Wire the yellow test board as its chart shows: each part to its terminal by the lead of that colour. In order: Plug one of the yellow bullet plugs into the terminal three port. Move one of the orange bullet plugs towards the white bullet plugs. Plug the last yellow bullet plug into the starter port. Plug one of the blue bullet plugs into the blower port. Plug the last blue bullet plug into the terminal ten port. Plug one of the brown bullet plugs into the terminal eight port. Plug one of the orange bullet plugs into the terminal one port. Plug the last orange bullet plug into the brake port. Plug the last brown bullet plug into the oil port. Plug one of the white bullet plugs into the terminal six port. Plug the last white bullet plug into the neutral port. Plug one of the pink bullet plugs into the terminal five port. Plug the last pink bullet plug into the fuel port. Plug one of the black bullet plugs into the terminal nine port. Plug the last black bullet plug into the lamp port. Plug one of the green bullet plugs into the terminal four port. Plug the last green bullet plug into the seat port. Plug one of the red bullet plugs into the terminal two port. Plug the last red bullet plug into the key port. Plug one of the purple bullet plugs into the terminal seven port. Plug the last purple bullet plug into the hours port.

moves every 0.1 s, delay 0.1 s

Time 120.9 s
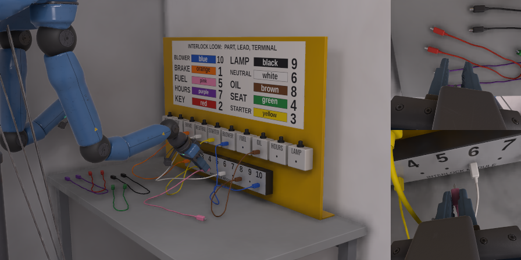C511 R510633736557573538556500417013e419592655 L391622781523597510541500409025e333596716

R504507508
hold
hold
hold
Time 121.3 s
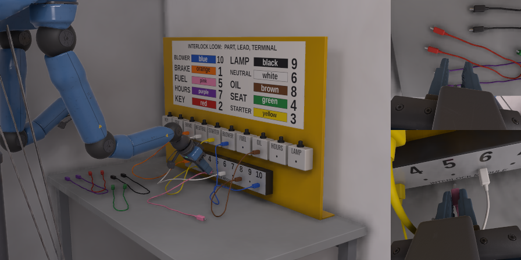C511 R511635739557573538556500417013e423590659 L390622781523597510541500409025e333596716

hold
hold
hold
hold
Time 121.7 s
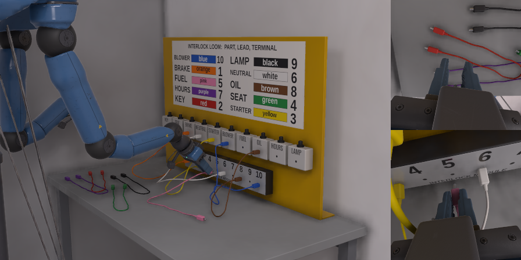C511 R511635739557573538556500417013e423590659 L390622781523597510541500409025e333596716

R506499503
R511500507
R511500508
R510499507
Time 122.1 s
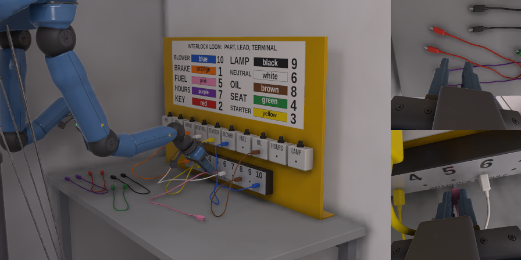C511 R514635741557573538556500417013e425589661 L390622781523597510541500409025e333596716

R510499506
R513499508
R514500508
R513500507
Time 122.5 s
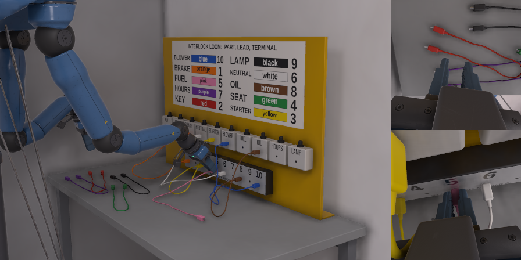C511 R517635743556574537556500417013e428587664 L390621781523597511541500409025e333596716

hold
R511500506
R506500503
R501500500
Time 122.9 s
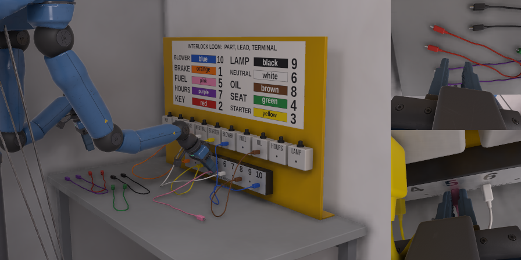C511 R517635743556574537556500417013e429586665 L390621781524597511541500409025e333596716

R500500499
hold
hold
hold
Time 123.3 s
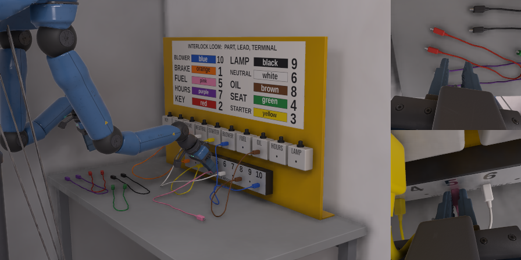C511 R517635743557573538556500417013e428587664 L390622781523597510541500409025e333596716

R501499500501500500511
hold
hold
hold
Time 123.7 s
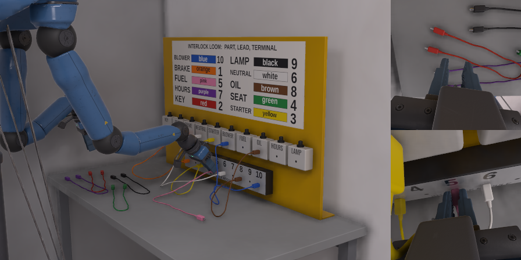C511 R517635743556573538556501417013e428587664 L390622781523597510541500409025e333596716

hold
hold
R499500500
R494496496
R486492490
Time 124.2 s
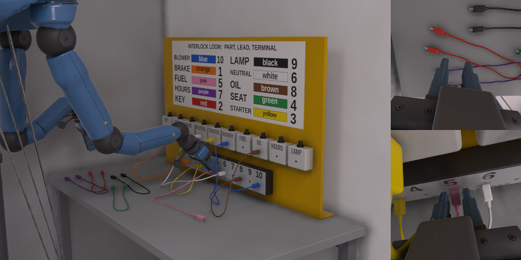C511 R517635743557573539556501417024e428587664 L390622781523597510541500409025e333596716

R473485482499501500500
R463479475499503501500
R459476469499509502500
R463477464498515504500
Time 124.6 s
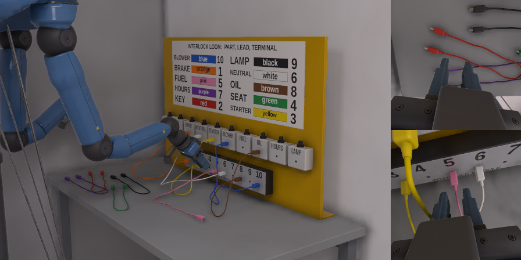C511 R506629735557573537554500416024e418592656 L391622781523597510541500409025e333596716

R479485454497520506500
R496493445497524507500
R508499442497526508500
R513502443498528509500
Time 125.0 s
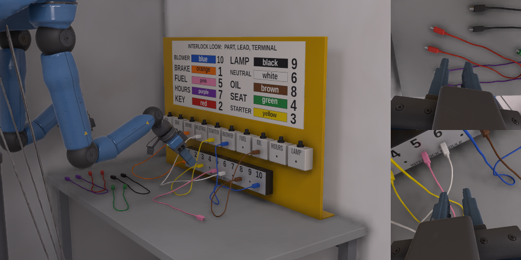C511 R496622716559579518528501404024e410595647 L390622781523597510541500409025e333596716

R515502444499529509500
R515502446500530509500
R513503446501530509500
R512504446501530509500
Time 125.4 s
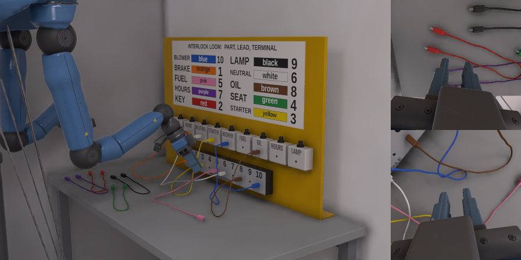C511 R502622691550586494486501401024e414595647 L390622781523597510541500409025e333596716

R510504446502529508500
R507505445503528507500
R501507444504526506500
R495511446504523506500
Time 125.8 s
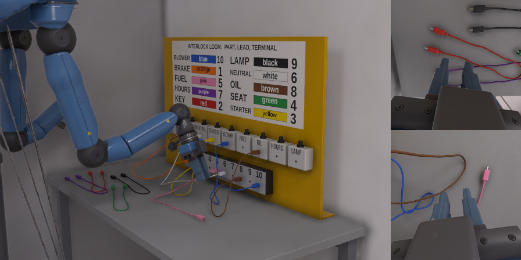C511 R506625667532592479445500417024e419594645 L390622781523597510541500409025e333596716

R493524461504519505500
R495537477503515503500
R497534490501508501500
R499523498
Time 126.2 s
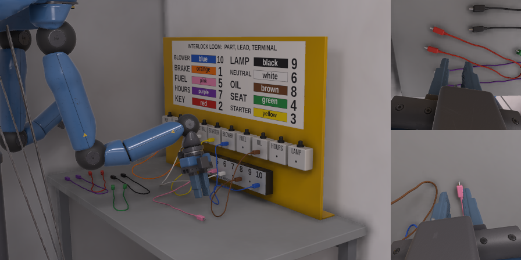C511 R504635650519596478423500437024e419594641 L390622781523597510541500409025e333596716

R500511501
R500503501500500500500
R500500500
hold
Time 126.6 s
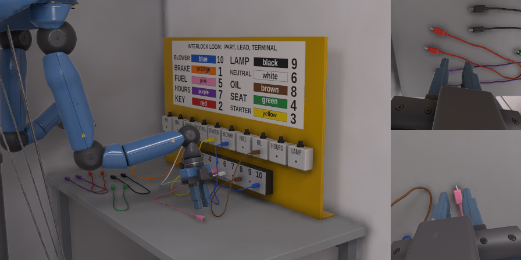C511 R504642649518596477421500438024e418595640 L390622781523597510541500409025e333596716

R500500500
R498503503
R495507505
R494514506499499499500
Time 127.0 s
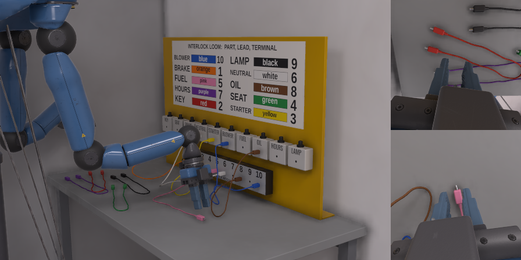C511 R504642650518596477421500438024e417595640 L390622781523597510541500409025e333596716

R495519505499498499500
R497518503
R499512501
R500506500
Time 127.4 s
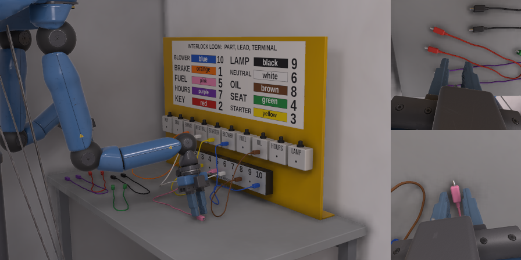C511 R502649652519595476422500437024e415595640 L390622781523597510541500409025e333596716

hold
hold
hold
R500499500499500499476
hold
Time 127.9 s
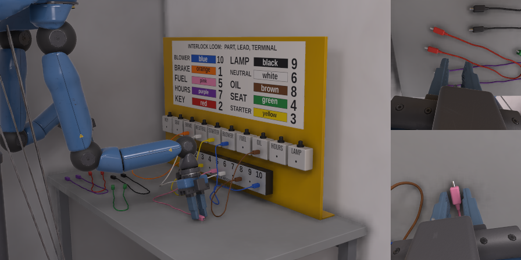C511 R502651652519595477422500437024e415595640 L390622781523597510541500409025e333596716

R500500500500500500500
hold
hold
hold
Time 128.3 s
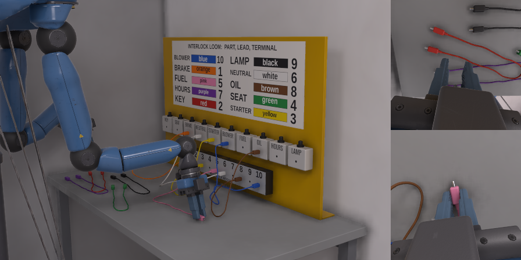C511 R502651652520595476422500437013e415595640 L390622781523597510541500409025e333596716

R500495500
R500486500
R500471500500499500500
R500454500500497500500
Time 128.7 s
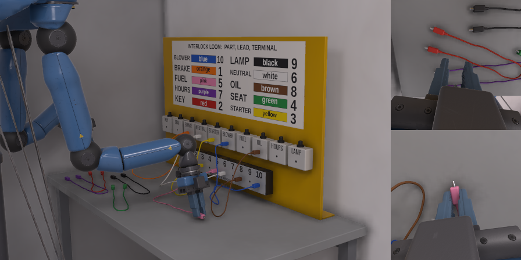C511 R502648652520595476422500437013e415595640 L390622781523597510541500409025e333596716

R501443501500491500500
R502439502500482501500
R505447512500474501500
R511459527500468501500
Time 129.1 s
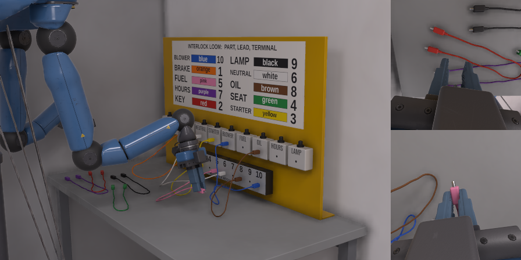C511 R502625652523595480433501426013e417595641 L390622781523597510541500409025e333596716

R517472540500465501500
R519484546500464500500
R519490549500464500500
R518491549501464500500
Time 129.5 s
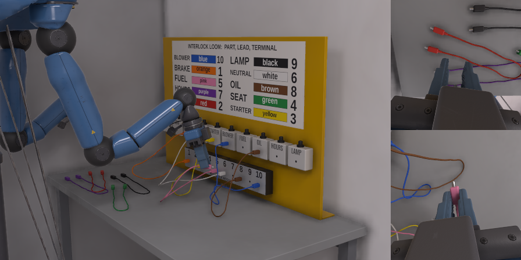C511 R509612668529595493478500402013e426592645 L390622781523597510541500409025e333596716

R519490549501465500500
R521490550501466500500
R527493547501469501500
R536496541500475500500
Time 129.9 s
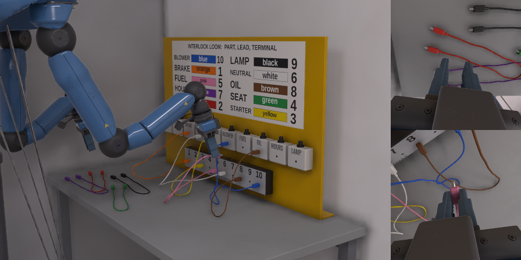C511 R517608690528596509531500405013e437587653 L390622781523597510541500409025e333596716

R536498532500483500500
R527499520501492500500
R516499510
hold
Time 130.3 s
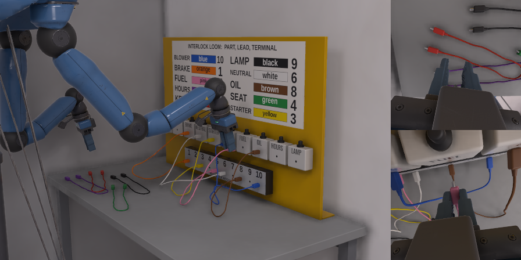C511 R531607705523596516556500417013e450577661 L391622781523597510541500409025e333596716

hold
R499500499
hold
R503500501
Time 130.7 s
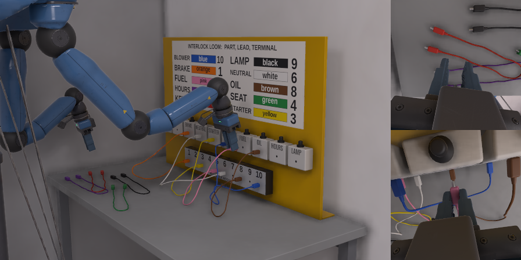C511 R533606705524596517556500417013e451576661 L390622781523597510541500409025e333596716

R508500504
R510500506
R509499506
R509499506
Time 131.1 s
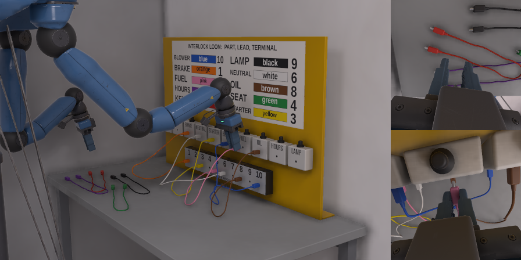C511 R536607707524596517556501417013e454573662 L390622781523597510541500409025e333596716

R511499507
R513500508500501499500
R513500507
R512501506
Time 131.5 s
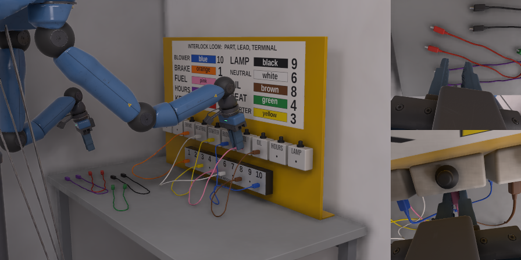C511 R538606709523596516555500417013e457569665 L390621781524597510541500409025e333596716

hold
R509501504
R504501500
R501501498
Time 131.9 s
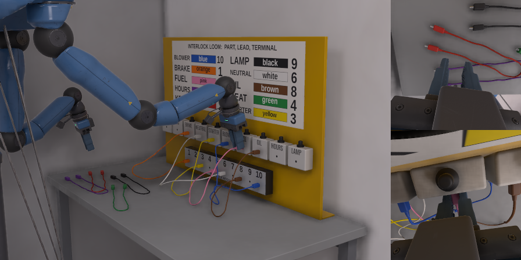C511 R538606709522596515555500417013e458569665 L389621781524597511541500409025e333596716

R500500498
hold
R501500499500500499500
hold
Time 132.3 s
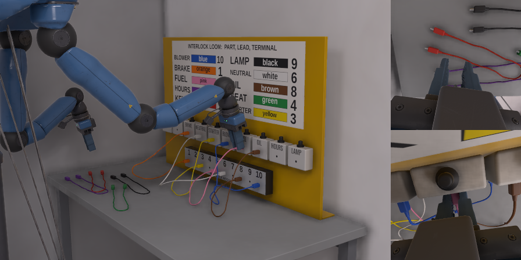C511 R538607709524596516555500417013e456571664 L391622781523597510541500409025e333596716

R501500499500500500511
hold
hold
hold
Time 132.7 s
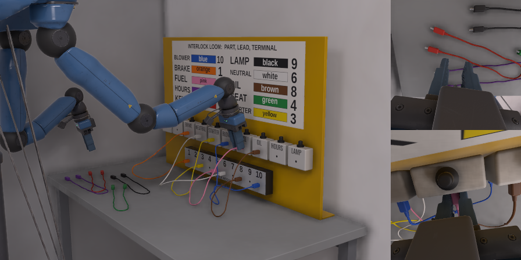C511 R539607709524596516556500417021e456571664 L390622781523597510541500409025e333596716

R497497498
R491491495
R482482492500499499500
R470473488500496499500
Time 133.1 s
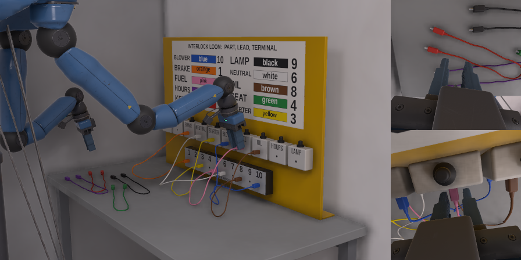C511 R537605708524596516555500417024e455572663 L391622781523597510541500409025e333596716

R459476496501492499500
R451492515501489499500
R448507532501486499500
R448514540502482499500
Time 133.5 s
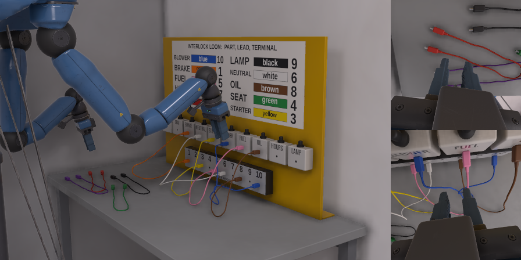C511 R520597708524595520564500423024e445580661 L390622781523597510541500409025e333596716

R449516541502480498500
R451516540503479498500
R451515540504478499500
R451515540504476499500
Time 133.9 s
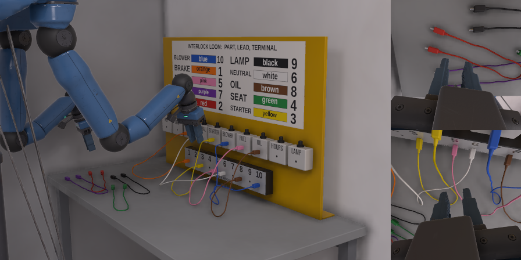C511 R498603725520593529583499445024e432586663 L390622781523597510541500409025e333596716

R451515539504475499500
R451515539504476499500
R451516540504476500500
R451516540505475500500
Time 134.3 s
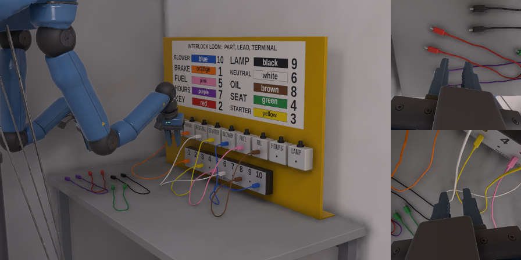C511 R476610743509591540598500478024e424589664 L390622781523597510541500409025e333596716

R450515539505476500500
R450515538504477501500
R450515539504477501500
R450515539504478501500
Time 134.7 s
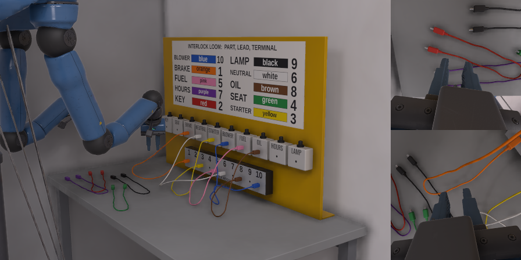C511 R454617760493589546599500515024e419588668 L390622781523597510541500409025e333596716

R450517538504481501500
R451518538503483502500
R457525534503485502500
R468535525502488501500
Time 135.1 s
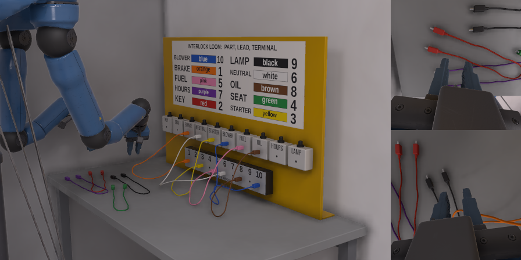C511 R432625777477586545590500544024e416585677 L390622781523597510541500409025e333596716

R481538514502492501500
R493530506501496500500
R500519501
R502507500
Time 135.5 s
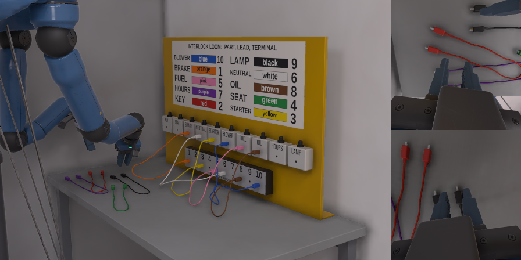C511 R422640785470585544583500556024e415581683 L390622781523597510541500409025e333596716

hold
R500500500
hold
R501502499
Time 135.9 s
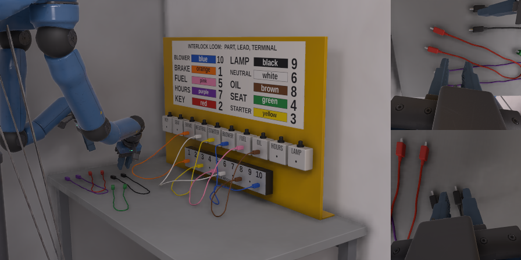C511 R422642785471585544583500556024e415581684 L390622781523597510541500409025e333596716

R502505498500499500500
R502509498500498500500
R501515498499497500500
R501517499499497500500
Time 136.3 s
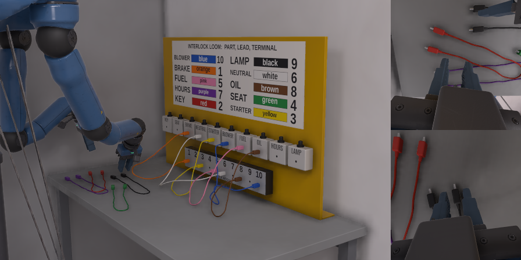C511 R423645784470585543582500558024e415581684 L390622781523597510541500409025e333596716

R500513500
R500508500
hold
hold
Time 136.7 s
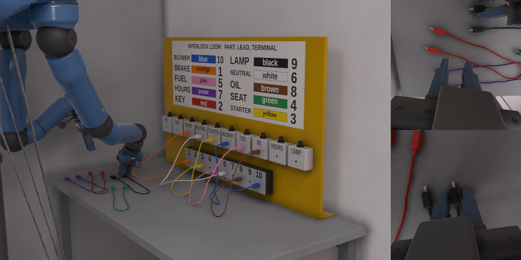C511 R423651784469585541580500559024e417579687 L390622781523597510541500409025e333596716

R500500499500500499476
R500500500
R500500500500500500500
R500499500
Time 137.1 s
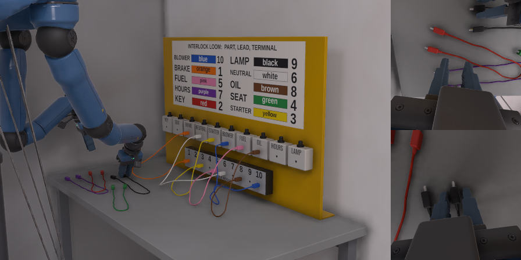C511 R423651784470586542580500559024e416579686 L390622781523597510541500409025e333596716

hold
hold
R500499500
R498492498
R496482495
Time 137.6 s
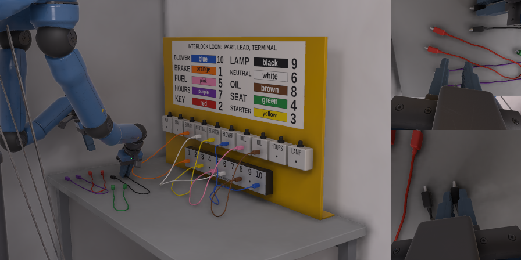C511 R423650784469586542580500559013e416579686 L390622781523597510541500409025e333596716

R492467491
R488452488
R487444485500504500500
R488442484500508501500
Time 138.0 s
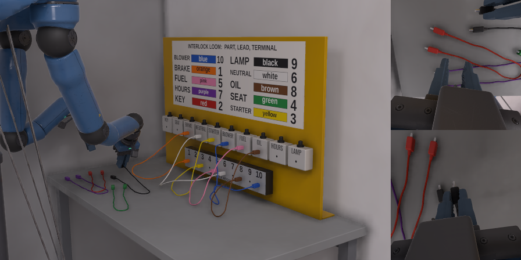C511 R420636780470586542581500559013e413584680 L390622781523597510541500409025e333596716

R502449478500512501500
R519459472499514501500
R537475468499517500500
R550490466500519500500
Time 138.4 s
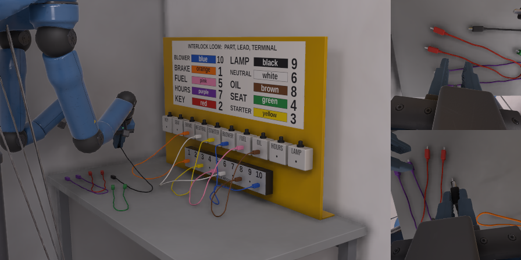C511 R421614770477585547590500545013e411589671 L390622781523597510541500409025e333596716

R555499465500521500500
R554502464500522500500
R551502462500523500500
R549502460500524500500
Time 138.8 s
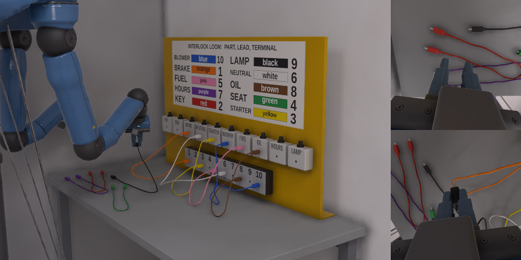C511 R443612755492585552599500515013e413592660 L391622781523597510541500409025e333596716

R547503458500524499500
R546503456500524499500
R545502454500525500500
R544502453500525500500
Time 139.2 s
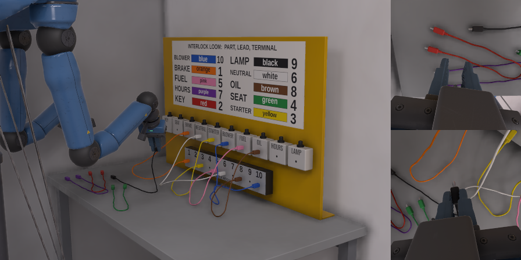C511 R464613736511585552598500479013e411595650 L390622781523597510541500409025e333596716

R542502451499524499500
R541502450499523499500
R541502450500521500500
R542503450500520500500
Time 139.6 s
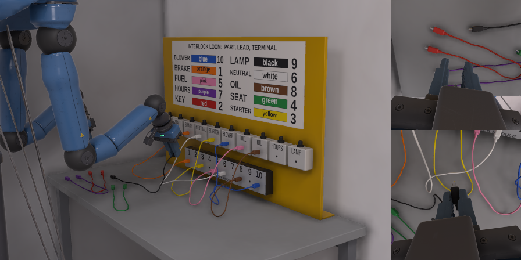C511 R483614715529585544584500445013e409596643 L390622781523597510541500409025e333596716

R544505451499519500500
R546507453499517499500
R549509459500515499500
R552514468500512500500
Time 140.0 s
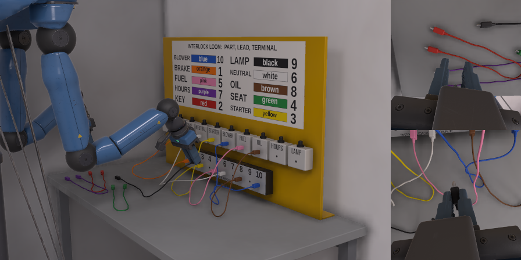C511 R502615693540585535565500424013e412596641 L390622781523597510541500409025e333596716

R553521488499507500500
R552528509499503499500
R547531523500501499500
R541531527
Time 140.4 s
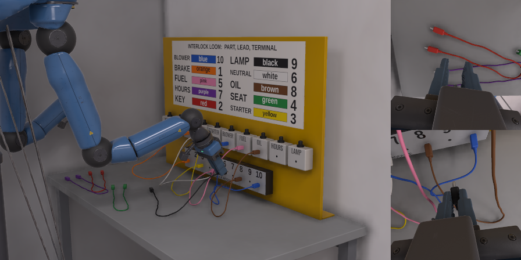C511 R524625687544585529556500417013e426592644 L390622781523597510541500409025e333596716

R530524523
R518515515
R508507508
hold
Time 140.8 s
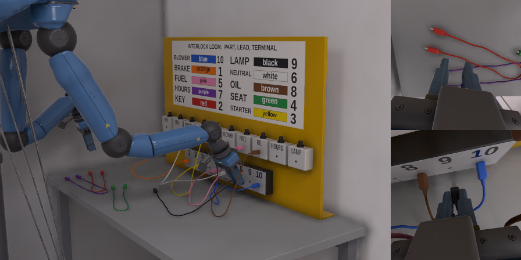C511 R538636696544585529555500417013e438587650 L391622781523597510541500409025e333596716

R500500501
hold
R501500501
R505501504
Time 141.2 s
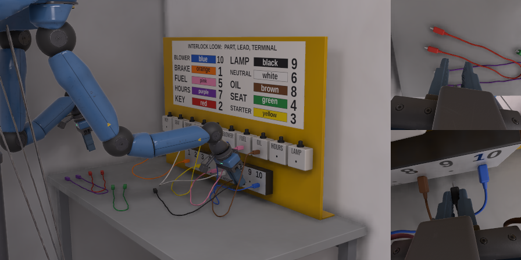C511 R539636697544585530556500417013e439586650 L390622781523597510541500409025e333596716

R510501508
R511500509
R509500507
R510499506
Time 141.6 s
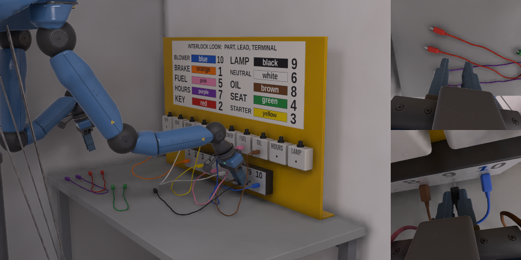C511 R542636700544585530556500417013e442584652 L390622781523597510541500409025e333596716

R514499509
R517500510
R517501510
R513501508
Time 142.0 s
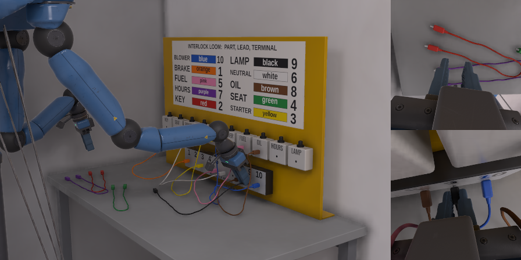C511 R544636701543585529556500417013e446581654 L389621781524597511540500409025e333596716

R512501507
R507501504
R502501501
R501501501
